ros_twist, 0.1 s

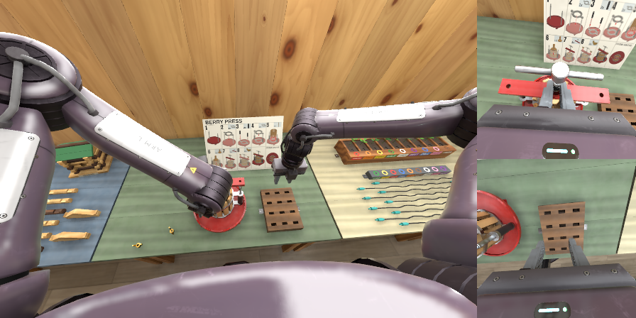R 440 -220 220, 0 0 -100, -2 -100 0, 44. L 443 51 272, 71 -2 -71, -2 -100 0, 11. Base. Camera 132 -9 778, 61 -6 -79, -10 -99 0

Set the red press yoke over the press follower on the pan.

right_twist: {linear: {x: 0.000, y: 0.000, z: 0.000}, angular: {x: 0.00, y: 0.00, z: 0.00}}
right_gripper: {position: 0.044}
left_twist: {linear: {x: -0.002, y: -0.002, z: -0.014}, angular: {x: 0.00, y: -0.02, z: 0.09}}
left_gripper: {position: 0.000}
cmd_vel: {linear: {x: 0.000, y: 0.000}, angular: {z: 0.00}}
